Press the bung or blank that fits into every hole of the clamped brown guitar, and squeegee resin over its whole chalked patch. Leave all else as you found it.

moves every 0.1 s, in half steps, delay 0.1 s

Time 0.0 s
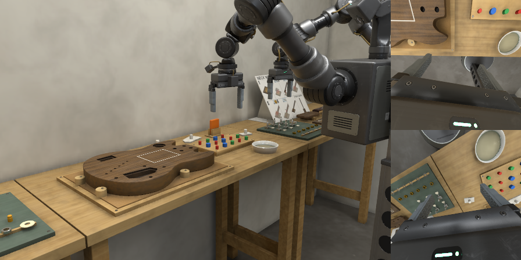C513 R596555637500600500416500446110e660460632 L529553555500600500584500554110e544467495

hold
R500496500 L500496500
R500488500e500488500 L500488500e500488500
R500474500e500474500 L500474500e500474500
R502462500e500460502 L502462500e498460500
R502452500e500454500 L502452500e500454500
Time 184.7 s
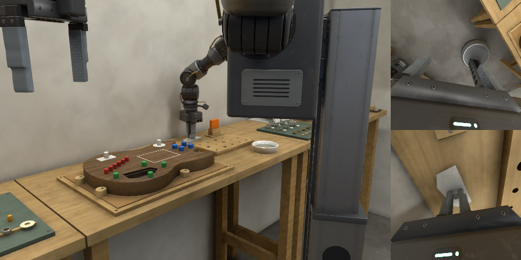C513 R495604645500600500570500429014e537497619 L454509366500600500523500597110e507422333

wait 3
R500482500
R500464500
R500438500
R499422493
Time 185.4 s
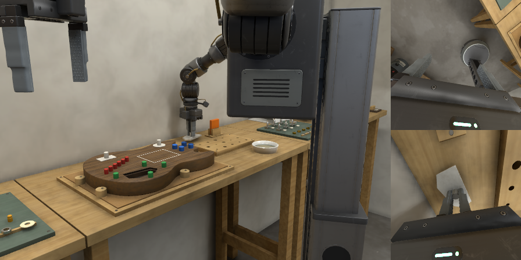C513 R495600645500600500570500429014e538495619 L454509366500600500523500597110e507422333

R493412468
R484416439500498500500
R477438411500486500500e520468504
R474462392500472500500
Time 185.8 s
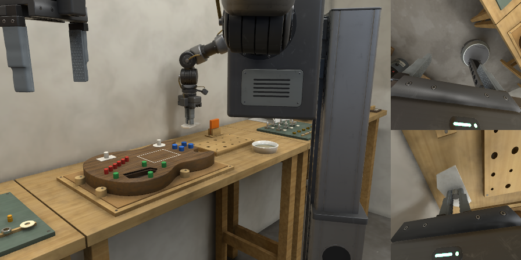C513 R493583638499600500571501430014e545488621 L454509366500600500523500597110e506422333

R470482382500454500500
R469492380499440499500
R471498379499434499500
R471500376499432499500
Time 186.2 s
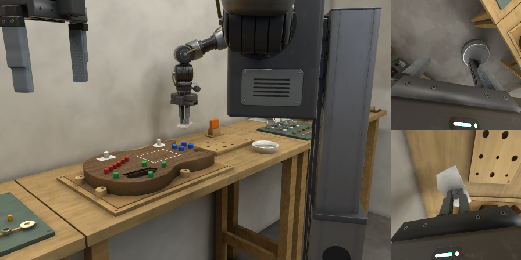C513 R487579615500600501590500456014e543485620 L454509366500600500523500597110e506422333

R471500379500432500500e436490485
R471500379500432500500
R471500379499432501500
R471500379497432500500
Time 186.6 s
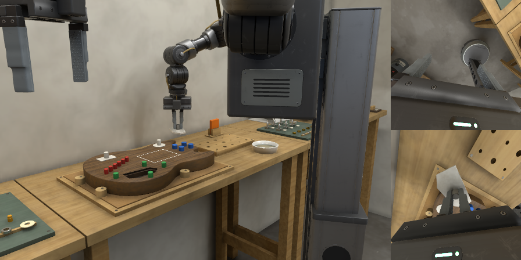C513 R482580594500600501600500496014e531484618 L454509366500600500523500597110e506422333

R470500382499434499500
R471500379500432500500e397496450
R471500379500432500500e397496444
R469498378500432500500e395496433
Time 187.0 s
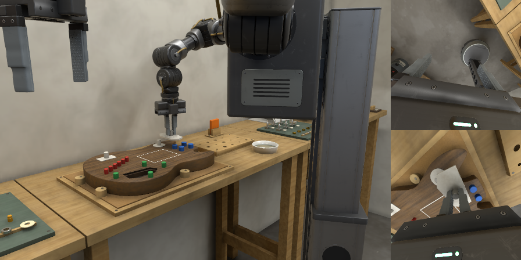C513 R476580568500600501589500546014e513484611 L454509366500600500523500597110e506422333

R469498378499434499500e398500427
R472500381499434499500e403496420
R472498381499434501500
R472500381499432501500
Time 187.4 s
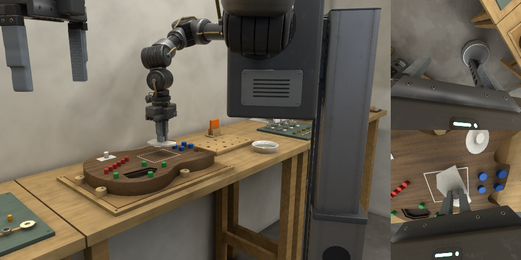C513 R471579547500600500564500577014e493483596 L454509366500600500523500597110e507422334

R471498379499432501500
R471500379500432500500
R472502383500434500500
R473502388500434500500e444494392
